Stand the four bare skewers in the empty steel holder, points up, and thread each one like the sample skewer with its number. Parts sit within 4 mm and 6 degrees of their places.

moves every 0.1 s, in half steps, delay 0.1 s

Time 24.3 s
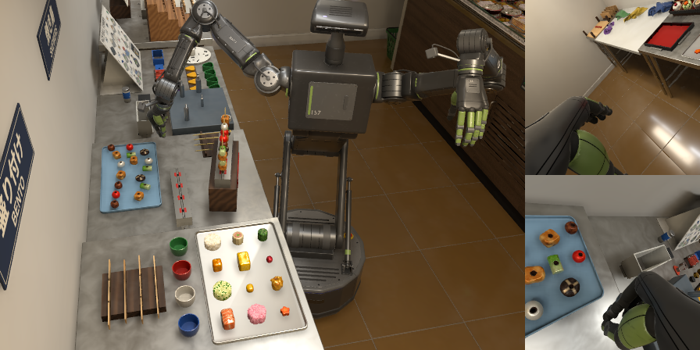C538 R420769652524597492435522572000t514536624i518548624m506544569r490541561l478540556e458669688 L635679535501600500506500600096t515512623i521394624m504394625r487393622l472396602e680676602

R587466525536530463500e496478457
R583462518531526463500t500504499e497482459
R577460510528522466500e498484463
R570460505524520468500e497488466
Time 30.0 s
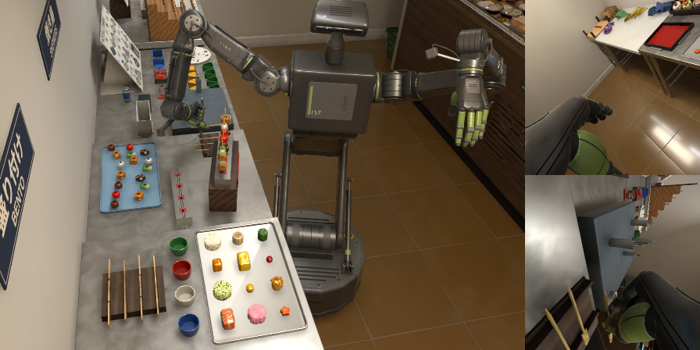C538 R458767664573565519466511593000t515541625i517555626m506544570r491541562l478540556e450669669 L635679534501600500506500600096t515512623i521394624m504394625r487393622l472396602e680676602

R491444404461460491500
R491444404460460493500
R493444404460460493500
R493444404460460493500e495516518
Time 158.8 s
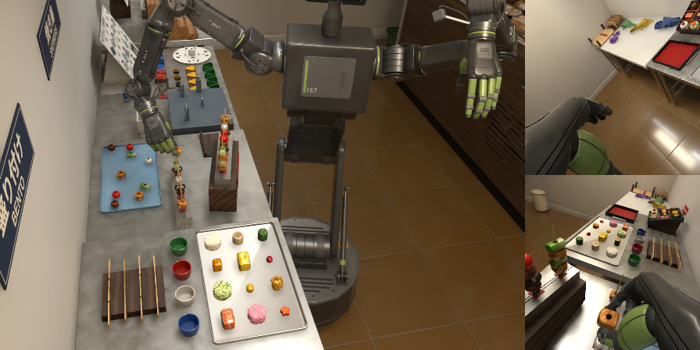C538 R441741586541591508520500402014t516526625i516564625m507544568r490541560l478540555e442636632 L628649520500600500505500600096t515512623i521394624m504394625r487393622l472396602e673646588

R498544501
R501556502
R501570502
R502576503
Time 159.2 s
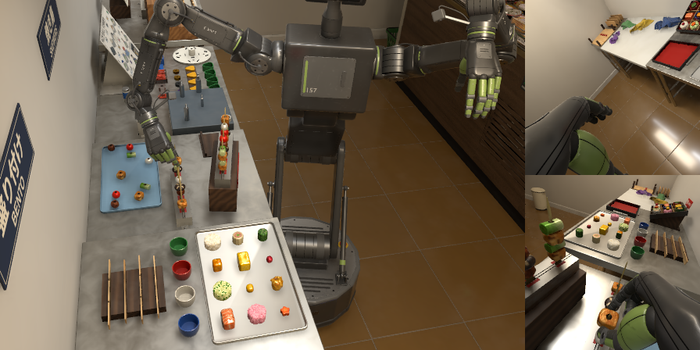C538 R441752586542591509520500402014t516526625i516564625m507544568r490541560l478540555e438643632 L627649520501600500505500600096t515512623i521394624m504394625r487393622l472396602e673646588

R501562502
R501540502t499505499i500496499
R501518502
hold
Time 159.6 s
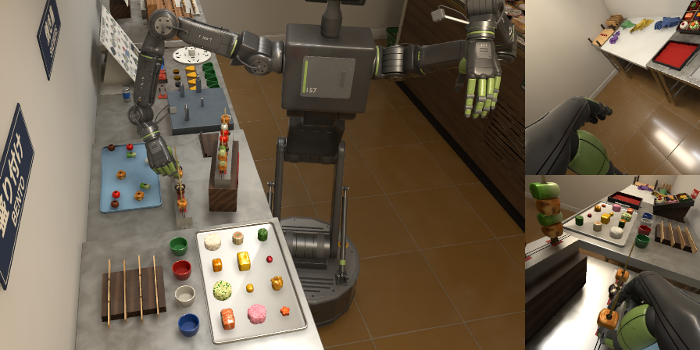C538 R441764586542590509520500402014t516526625i515564625m507544568r490541560l478540555e432655633 L627649520501600500505500600096t515512623i521394624m504394625r487393622l472396602e673646588

hold
hold
R504496502
hold
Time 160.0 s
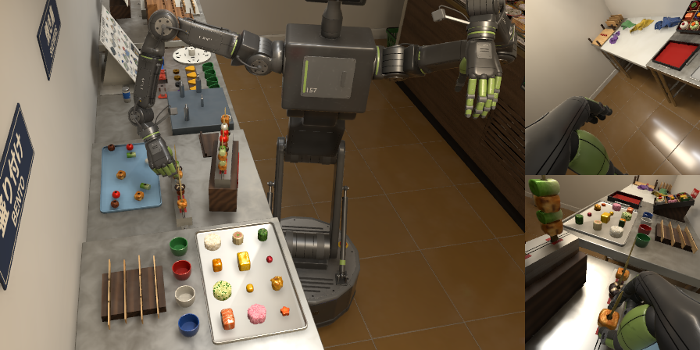C538 R441764586541591509520500402013t515526625i515564625m507544568r490541560l478540555e432656633 L627649520501600500505500600096t515512623i521394624m504394625r487393622l472396602e673646588

hold
R504498502
hold
hold
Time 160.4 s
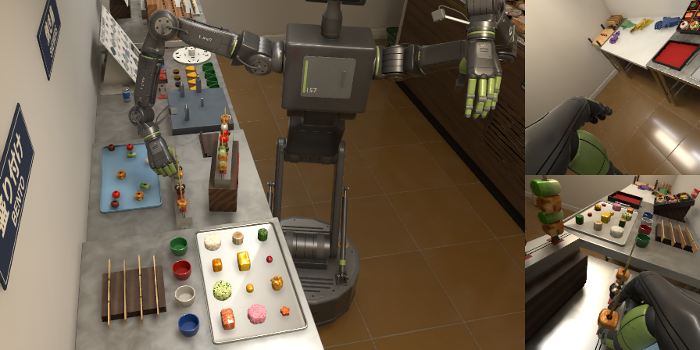C538 R441764586541591509520500402013t515526625i515564625m507544568r490541560l478540555e432655633 L627649520501600500505500600096t515512623i521394624m504394625r487393622l472396602e673646588

hold
Rt501502500i500498500
R501500502t499500500i500499500
R501498502t500498500i500502500
R498494501t500496500i500504500
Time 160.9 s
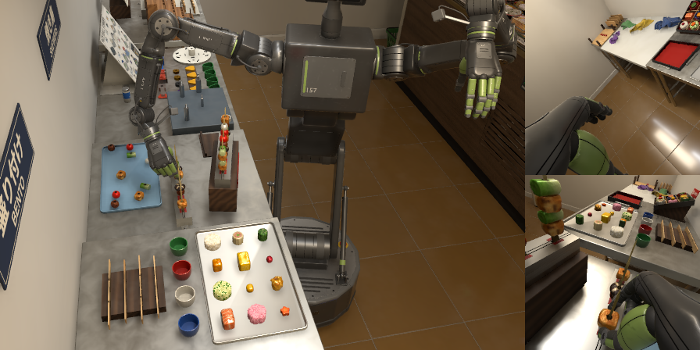C538 R441765586541591509520500402015t515525625i515565626m507544568r490541560l478540555e432656633 L627649520501600500505500600096t515512623i521394624m504394625r487393622l472396602e673646588

R479484497t500490500i500512500m500500502r500500501l500500501
R455474496500504500500t500486500i500517500m500499503r500500502l500500502
R438476514500518500500m500499504e505488497
R432486539500534500500m500500504r500500502l500500502
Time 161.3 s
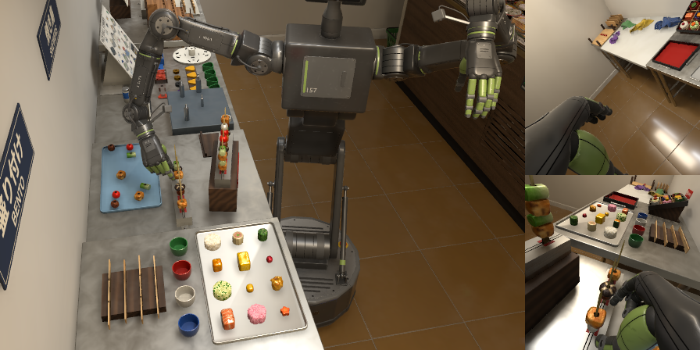C538 R435761586542591507518500402033t515513625i515580626m507543570r490541562l478540556e432655632 L627649520501600500505500600096t515512623i521394624m504394625r487393622l472396602e673646588

R438498559500546500500t500499500r500500502
R447508569500554500500r500500502
R453514575500556500500r500500502l501500501
R456516576500556500500
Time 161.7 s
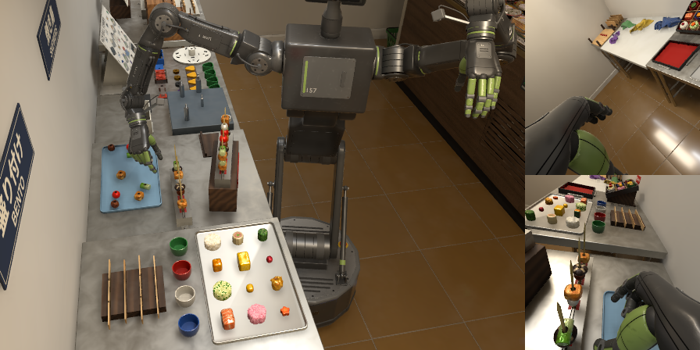C538 R421762598542590493482500402038t515510625i515584626m507544574r490541564l478540558e433653637 L627649520501600500505500600096t515512623i521394624m504394625r487393622l472396602e673646588

R456516573500556500500r500500501
R456516573501556502500r500499501l500499501
R455514574501556502500
R455514574498558501500
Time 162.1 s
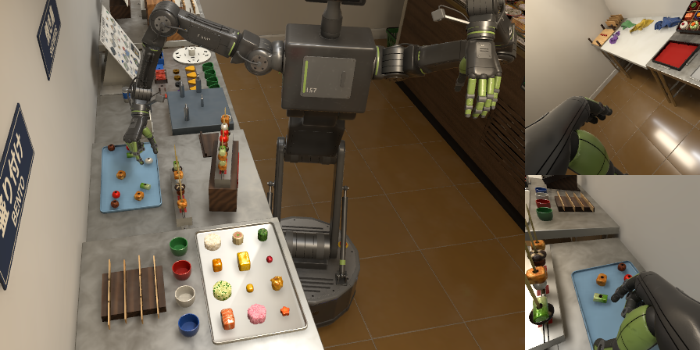C538 R411766613535591477444501417038t515511625i515584626m507544574r490540566l478539559e433654643 L627649520501600500505500600096t515512623i521394624m504394625r487393622l472396602e673646588

R455514571498558501500
R457516570500556500500
R455514571501556502500
R456514569501556502500
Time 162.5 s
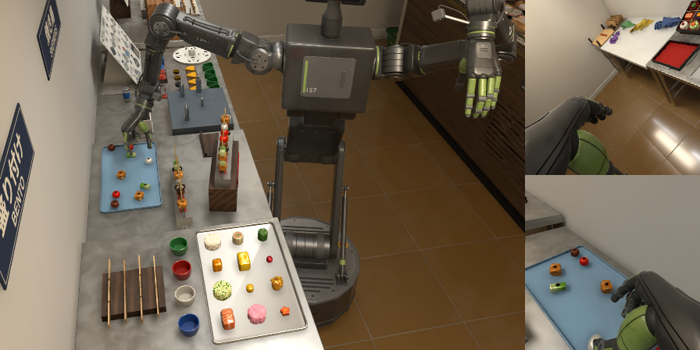C538 R401769628523590464415500448038t515511625i515584626m507544574r490540566l478539559e432658646 L627649520501600500505500600096t515512623i521394624m504394625r487393622l472396602e673646588

R464512559500548500500
R474508545500536500500
R486502523501520502500
hold
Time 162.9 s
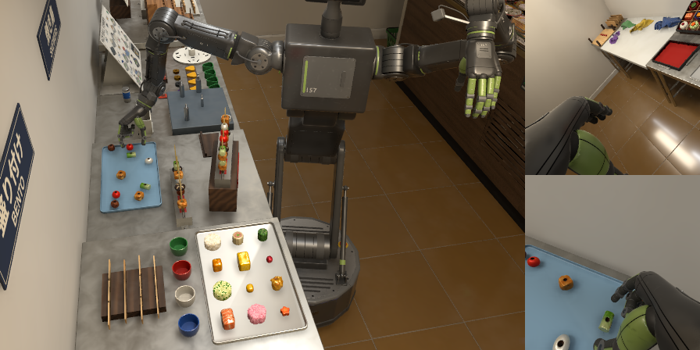C538 R393772639510590459403500477038t515511625i515584626m507544574r490540566l478539559e431661646 L627649520501600500505500600096t515512623i521394624m504394625r487393622l472396602e673646588

R503498501
R503498501500500500500
hold
R502500499t500503500i500496500
R498510497
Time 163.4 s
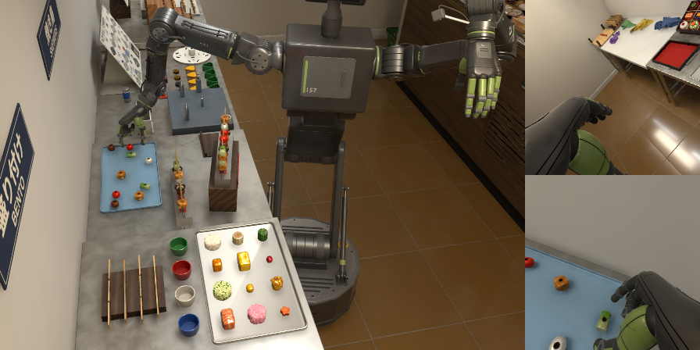C538 R393772639509591459402500478038t515511625i515583626m507544574r490540566l478539559e431662646 L627649520501600500505500600096t515512623i521394624m504394625r487393622l472396602e673646588

R494524494t500503500i500496500
R493534493t500503500i500495500
R494534494500502500500t500504500i500495500
R498528497i500494500
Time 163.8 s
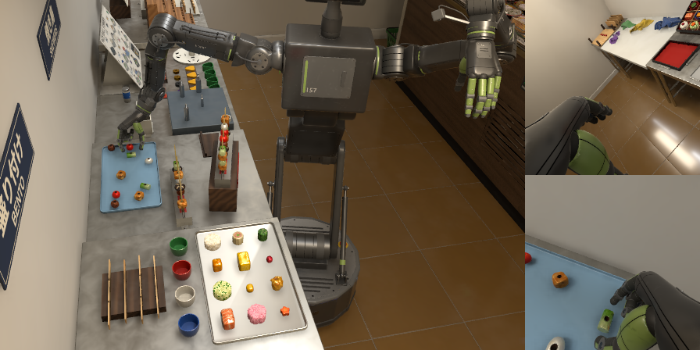C538 R391778638509591459402500478031t515515625i515577626m507544574r490540566l478539559e430666646 L627649520501600500505500600096t515512623i521394624m504394625r487393622l472396602e673646588

R502520499t500504500i500494500
R503510501t500505500i500494500
Rt500505500i500494500
Rt500506500i500494500
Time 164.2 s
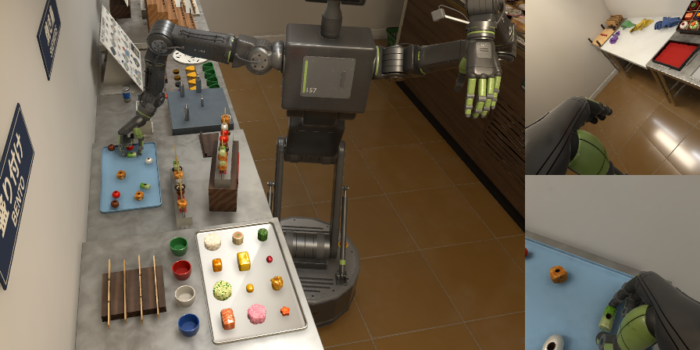C538 R391782638509591459402500479022t515520625i515570626m507544574r490540566l478539559e429671645 L627649520501600500505500600096t515512623i521394624m504394625r487393622l472396602e673646588

Rt500506500i500494500
Rt500502499i500498499
R503496501t500505498i500494498m500500499r500500499l501500499
R503494501m500500497r500500497l501501498
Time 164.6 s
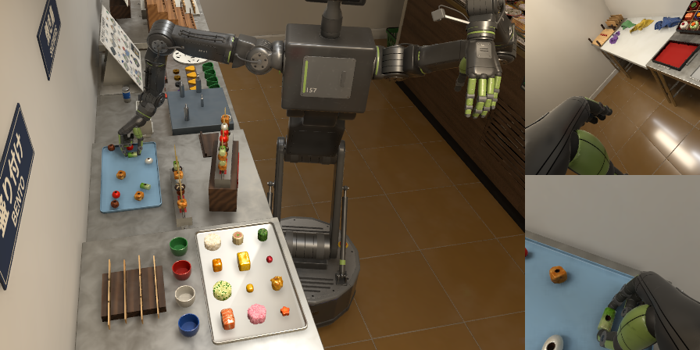C538 R391782638509591459402500479018t515522625i515567626m507544574r490540566l478539559e429671645 L627649520501600500505500600096t515512623i521394624m504394625r487393622l472396602e673646588

Rl501500497
R501492502i501495499m500500497r500500497
R503488501m500500497r500501498l500500498
R503468498500498500500
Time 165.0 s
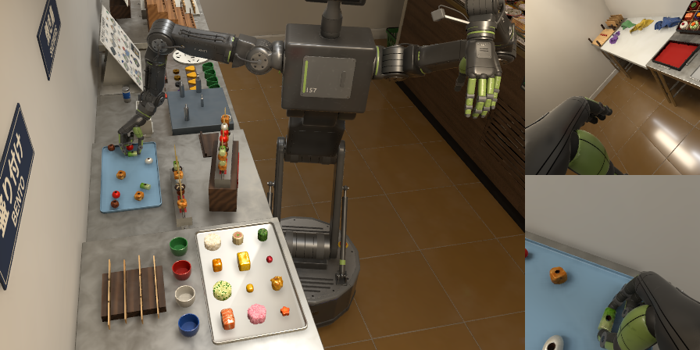C538 R391781638509591459402500479017t515523624i515566625m507544570r490540562l479539556e429670645 L627649520501600500505500600096t515512623i521394624m504394625r487393622l472396602e673646588

R508446490500494500500
R523438466500480500500
R543444437500464500500
R553452419500454500500
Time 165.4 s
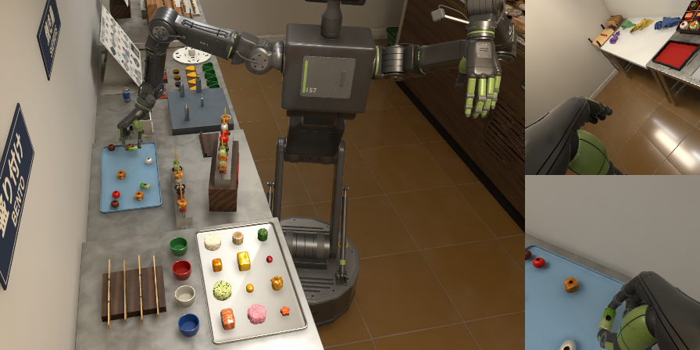C538 R394771633513591460405500469017t515523624i515566625m507544568r490541562l479540555e431661646 L627648520501600500505500600096t515512623i521394624m504394625r487393622l472396602e673646588

R554458413500452500500
R554460411500450500500
R556460410500450500500
R556460410500450500500
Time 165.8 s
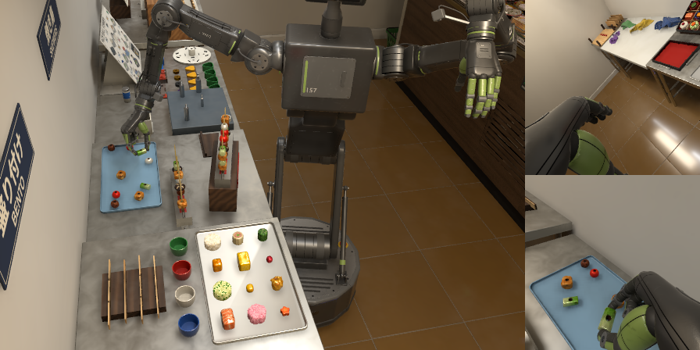C538 R406762614526591467422500438017t515523624i515566625m507544568r490541562l479540555e434651646 L627649520501600500505500600096t515512623i521394624m504394625r487393622l472396602e673646588

R557460411499450498500e512472474
R557460411499450498500e510474467
R558460408500452500500e510478463
R556460410500452500500
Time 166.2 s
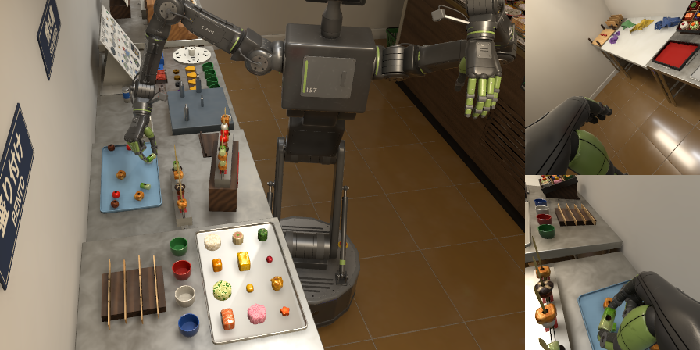C538 R418754595536591479450500414017t515523624i515566625m507544568r490541562l479540555e437644641 L627648520501600500505500600096t515512623i521394624m504394625r487393622l472396602e673646588

R559460410499450498500
R558458408499450498500
R558458408500452500500
R556458410498452501500
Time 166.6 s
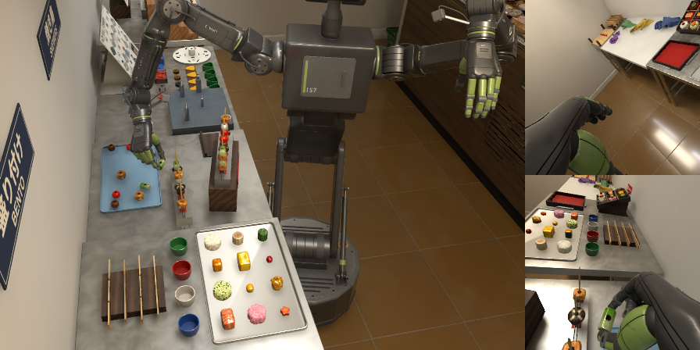C538 R431746576542591494484501401017t515523624i515566625m507544568r490541562l479540555e439640631 L627649520501600500505500600096t515512623i521394624m504394625r487393622l472396602e673646588

R557460411497452499500e522494427
R551466427499460498500
R540474444500470500500
R521484470500484500500
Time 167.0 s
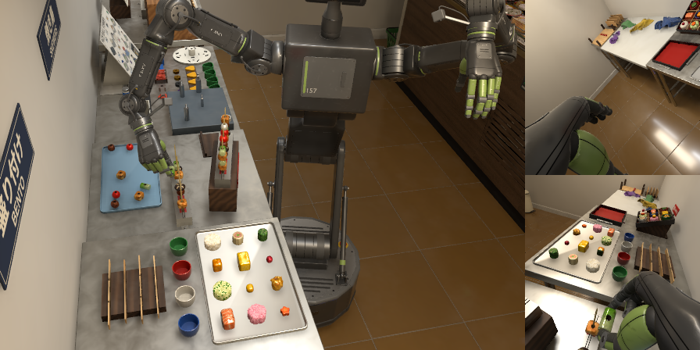C538 R441739559542591508516501401017t515523624i515566625m507544568r490541562l479540555e444639616 L627649520501600500505500600096t515512623i521394624m504394625r487393622l472396602e673646588

R507492493499494498500
hold
hold
hold
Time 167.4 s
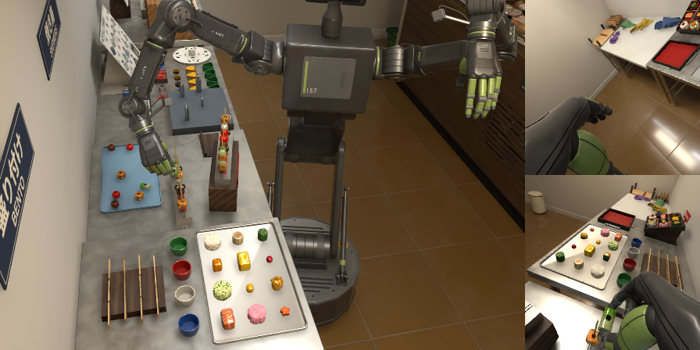C538 R443738556542590510521500402017t515523624i515566625m507544568r490541562l479540555e445639612 L627649520501600500505500600096t515512623i521394624m504394625r487393622l472396602e673646588

hold
R517504501498500501500
R530508502
R523510502
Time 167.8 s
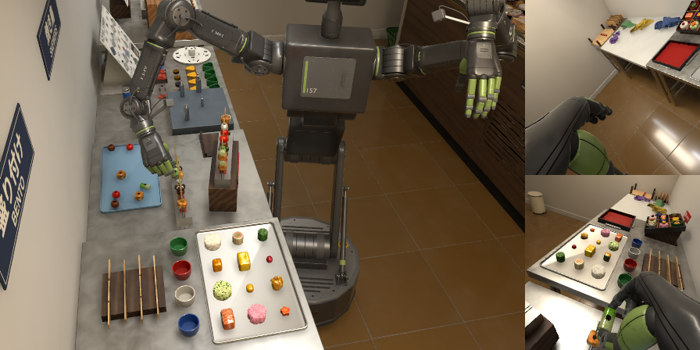C538 R445739556541591509521500402017t515523624i515566625m507544568r490541562l479540555e445639612 L627649520501600500505500600096t515512623i521394624m504394625r487393622l472396602e673646588

R508514502
R502524503
R501532502
R501544502
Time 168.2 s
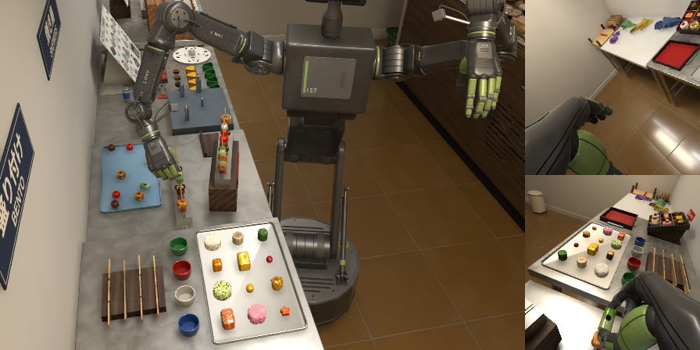C538 R447743556541591509521500402017t515523624i515566625m507544568r490541562l479540555e444641612 L627649520501600500505500600096t515512623i521394624m504394625r487393622l472396602e673646588

R499556503
R501570502
R501576502
R500562504
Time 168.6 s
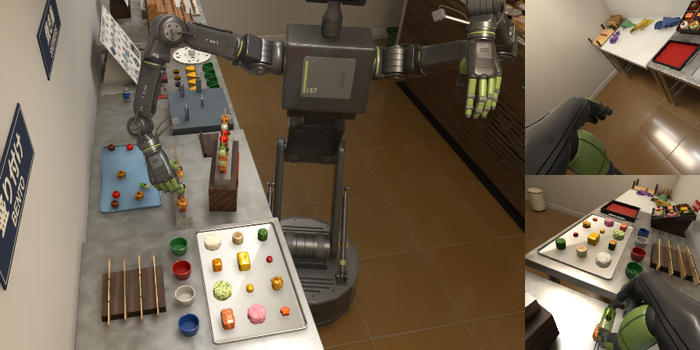C538 R447757556542590509521500402017t515523624i515566625m507544568r490541562l479540555e439650611 L627649520501600500505500600096t515512623i521394624m504394625r487393622l472396602e673646588

R499540503
R501518502
hold
hold
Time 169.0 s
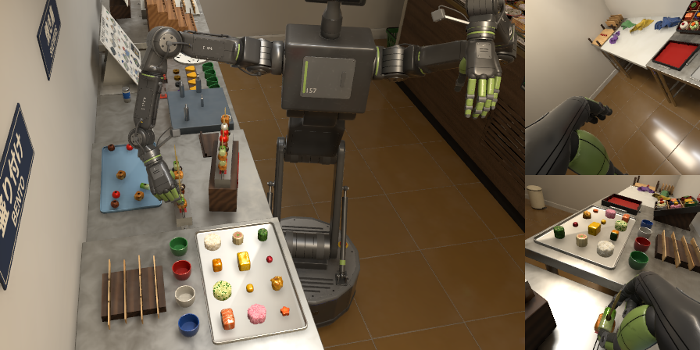C538 R447765556541591509521500402017t515523624i515566625m507544568r490541562l479540555e436659611 L627649520501600500505500600096t515512623i521394624m504394625r487393622l472396602e673646588

hold
hold
R503496501
R504494502
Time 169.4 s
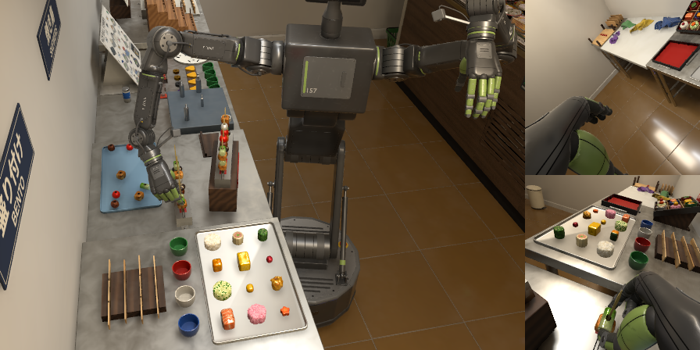C538 R447765556541591509521500402017t515523624i515566625m507544568r490541562l479540555e436659611 L627649520501600500505500600096t515512623i521394624m504394625r487393622l472396602e673646588

R504496502
R504498502
hold
hold
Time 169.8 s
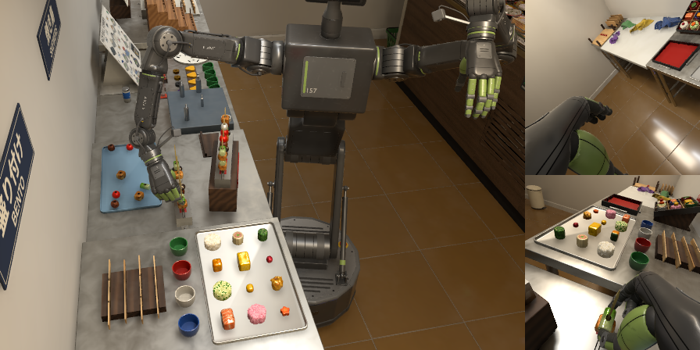C538 R447765556541591509521500402017t515523624i515566625m507544568r490541562l479540555e436659611 L627649520501600500505500600096t515512623i521394624m504394625r487393622l472396602e673646588

R501498502
hold
Rt501504500r500500499
R501498502t500501500i500499500
Rt500499500i500501500r500500501
Rt500497500i500503500r500500501
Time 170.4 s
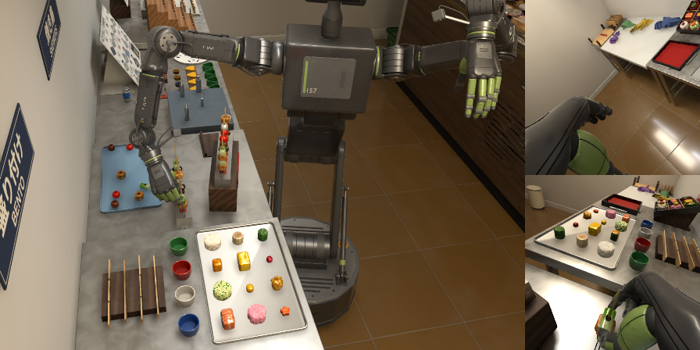C538 R447765556541591509521500402018t515522624i515567626m507544568r490541561l479540555e436659611 L627649520501600500505500600096t515512623i521394624m504394625r487393622l472396602e673646588

R498494501t500495500i500505500
R479484497t500490500i500513500m500500502r500500502l500500502
R456474495500502500500t500494500i500511500m500499503e507492486
R433476500500516500500m500500504r500500502l500499502
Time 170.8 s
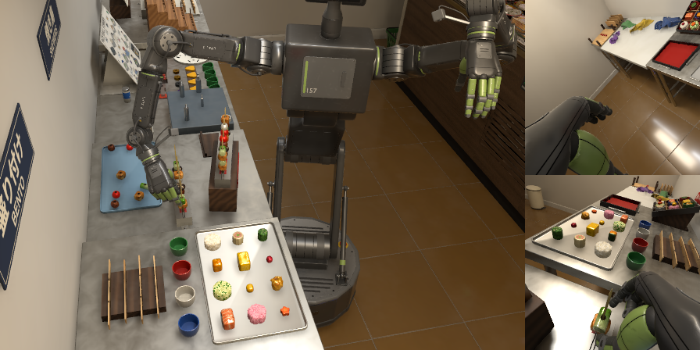C538 R444763556541591509521500402031t515515624i515576626m507544570r490540563l479540556e436659611 L627649520501600500505500600096t515512623i521394624m504394625r487393622l472396602e673646588

R421488510500532500500m499500504r500500502l500500502
R423500521500546500500
R430510528500552500500m500500501r500500502l500500502
R435516532500556500500
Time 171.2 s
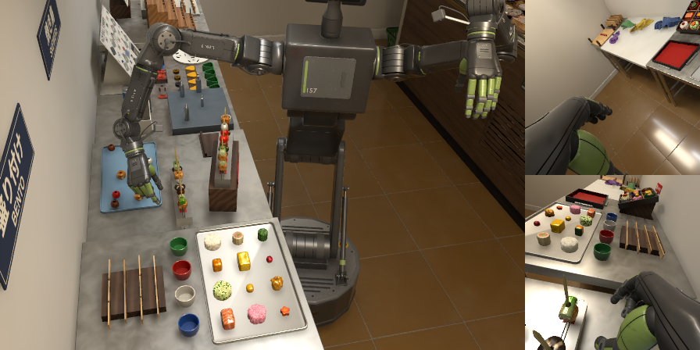C538 R428762557543590498495500400034t515513624i515580626m506543574r490540565l478539559e435658615 L627649520501600500505500600096t515512623i521394624m504394625r487393622l472396602e673646588

R435516532498556501500
R436516529499556503500
R438516530501556502500e491512541
R438516530500556500500e492514543
